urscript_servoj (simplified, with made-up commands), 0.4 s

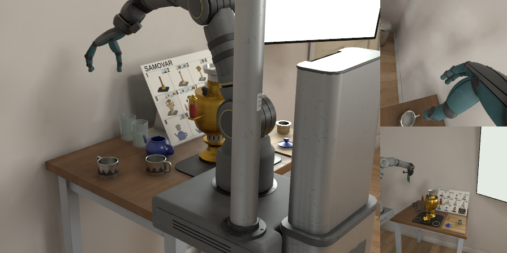R joints 0 17 -15 84 41 60 -68, 547 -3 358, 2 2 -100, 77 64 3, 64, tips 12 2 105, 20 78 106, 6 77 106. Torso joints 566. Base. Camera -629 917 730, 64 -69 -35, -73 -68 -1
servoj([-0.0073, 0.3026, -0.2626, 1.4640, 0.7070, 1.0538, -1.1806])
rq_move(54)
set_thumb([0.012, 0.002, 0.105])
set_index([0.020, 0.078, 0.106])
set_middle([0.006, 0.077, 0.106])
set_torso([0.566])
set_base([0.000, 0.000, 0.0000])

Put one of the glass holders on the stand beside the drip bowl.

servoj([-0.0513, 0.3264, -0.3139, 1.5621, 0.6692, 0.7957, -0.9585])
rq_move(6)
set_thumb([0.013, -0.006, 0.104])
set_index([0.020, 0.086, 0.106])
set_middle([0.006, 0.086, 0.106])
